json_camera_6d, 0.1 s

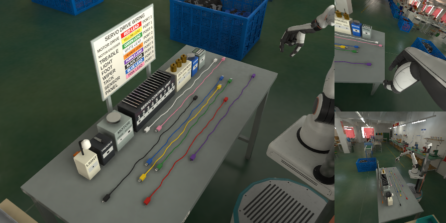R 692 -346 1735, -20 82 54, -59 -54 60, 25, tips 22 34 176, 22 99 178, 9 62 105, -14 57 94, -30 55 85. Base. Camera 1095, -1 -74 -67
{"arm": {"position": [0.692, -0.346, 1.735], "rotation": [-0.784, 0.192, -0.591, -0.587, -0.541, 0.602], "gripper": 0.025, "thumb": [0.022, 0.034, 0.176], "index": [0.022, 0.099, 0.178], "middle": [0.009, 0.062, 0.105], "ring": [-0.014, 0.057, 0.094], "little": [-0.030, 0.055, 0.085]}, "base": [0.000, 0.000, 0.000]}

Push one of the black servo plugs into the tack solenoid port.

{"arm": {"position": [0.693, -0.346, 1.736], "rotation": [-0.784, 0.192, -0.591, -0.587, -0.541, 0.603], "gripper": 0.025, "thumb": [0.022, 0.034, 0.177], "index": [0.021, 0.099, 0.178], "middle": [0.009, 0.061, 0.105], "ring": [-0.014, 0.057, 0.094], "little": [-0.030, 0.055, 0.085]}, "base": [0.000, 0.004, 0.003]}
